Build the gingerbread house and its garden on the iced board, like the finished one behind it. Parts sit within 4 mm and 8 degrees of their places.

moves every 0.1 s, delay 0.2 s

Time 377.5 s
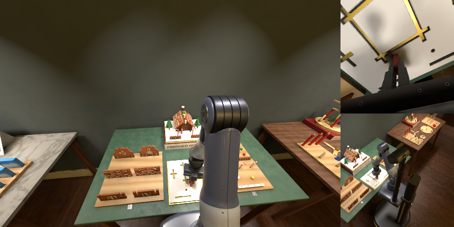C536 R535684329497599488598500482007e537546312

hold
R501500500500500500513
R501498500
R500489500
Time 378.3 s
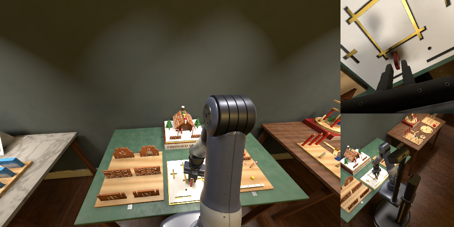C536 R535677329498599487598500482020e537543306

R545483513502519500500
R554491515501523499500
R557495516501524499500
R558498517502524499500
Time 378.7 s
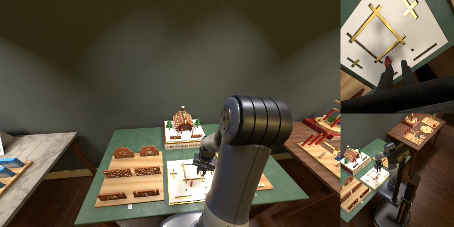C536 R549666333495599490592501461020e543537295

R559499516501524498500
R559500516501525498500
R559501516501525498500
R558501516501524498500
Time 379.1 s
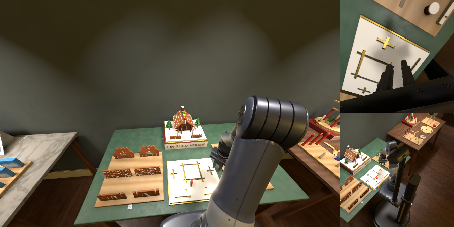C536 R573665340493600494572501431020e554540298

R558501517501524497500
R559502517501525497500
R557503516501524498500
R552506514501522498500
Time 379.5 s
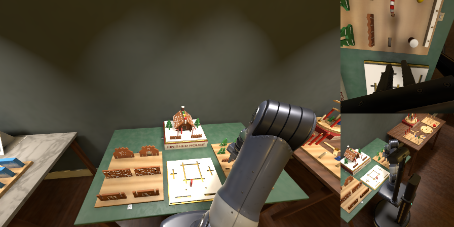C536 R599665348494600498542500409020e566545302

R544509511501519498500
R530512508500513498500
R515512504500506499500
R505508501
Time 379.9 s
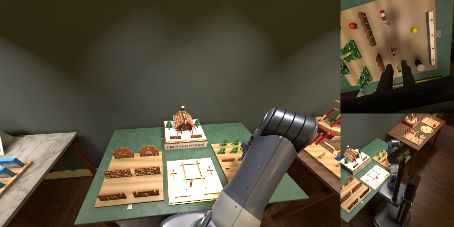C536 R620668354496600500511501401020e578554307

hold
R499500500
hold
hold
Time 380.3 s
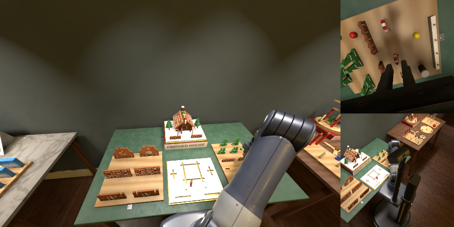C536 R623671355496600500509501400020e582557309

R499499499500501500500
hold
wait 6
R498509500
R498518500
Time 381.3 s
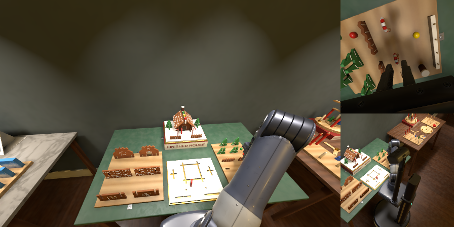C536 R623671355496600500508500400020e582557309

R498521500500499500500
R499517499500499499487
R499510499
hold
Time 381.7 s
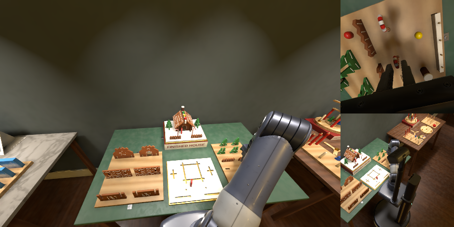C536 R622677355496600500508500400020e583560311

hold
R500498499
R499489499500500500497
R498479499500499500500
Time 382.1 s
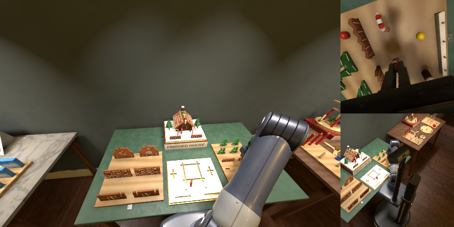C536 R622680355497600500509500400007e584562312

R490471496500491500500
R481468493500483500500
R473472491500476500500
R469481489500472500500
